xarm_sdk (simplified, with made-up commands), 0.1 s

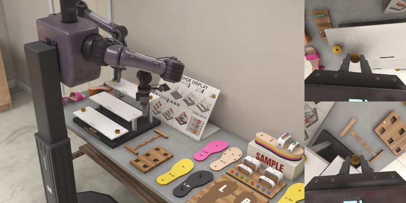R 335 -195 164, 1 -1 -100, -66 -75 0, 27. L 415 142 219, -13 2 -99, -15 -99 0, 27. Base. Camera -744 -1402 1106, 60 64 -48, 73 -68 1
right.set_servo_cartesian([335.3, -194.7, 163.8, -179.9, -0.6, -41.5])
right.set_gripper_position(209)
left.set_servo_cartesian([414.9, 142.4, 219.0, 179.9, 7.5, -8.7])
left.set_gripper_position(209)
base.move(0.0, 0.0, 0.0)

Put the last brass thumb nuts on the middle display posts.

right.set_servo_cartesian([320.5, -163.0, 181.2, -180.0, 0.0, -32.5])
right.set_gripper_position(0)
left.set_servo_cartesian([373.6, 162.9, 217.5, 180.1, 8.0, -9.2])
left.set_gripper_position(0)
